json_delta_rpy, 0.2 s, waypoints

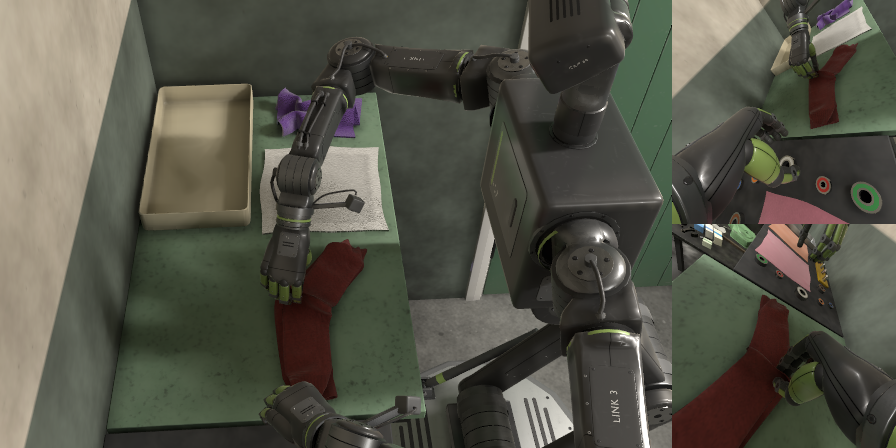R 438 -4 897, 1 -1 -100, 27 96 0, 3, tips 15 33 122, 20 51 124, 4 50 124, -12 49 122, -27 51 109. L 428 298 982, 8 -15 -99, -50 85 -17, 50, tips 15 -14 125, 21 -79 126, 4 -80 126, -12 -80 122, -28 -81 110. Base. Camera 415 800 1959, -4 -67 -74, -100 6 0

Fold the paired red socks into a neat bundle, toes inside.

{"right": {"position": {"x": -0.8, "y": 9.9, "z": 37.3}, "rotation": {"roll": 0.0, "pitch": 0.1, "yaw": -1.5}, "grip": 0.00, "thumb": {"thumb_x": 4.2, "thumb_y": 30.7, "thumb_z": -14.0}, "index": {"index_x": -1.0, "index_y": -17.9, "index_z": -8.2}, "middle": {"middle_x": 0.8, "middle_y": -11.3, "middle_z": -5.1}, "ring": {"ring_x": 0.0, "ring_y": -2.3, "ring_z": 0.0}, "little": {"little_x": 0.1, "little_y": -2.2, "little_z": 0.0}}, "left": {"position": {"x": -0.5, "y": 0.3, "z": 0.1}, "thumb": {"thumb_x": 0.1, "thumb_y": 0.2, "thumb_z": 0.0}, "index": {"index_x": 0.1, "index_y": -0.3, "index_z": 0.3}, "middle": {"middle_x": 0.0, "middle_y": 0.1, "middle_z": 0.0}, "ring": {"ring_x": 0.0, "ring_y": -0.2, "ring_z": 0.0}, "little": {"little_x": 0.1, "little_y": -0.1, "little_z": 0.0}}, "base": {"forward": 0.0, "left": 0.1, "turn_left": 0.0}}
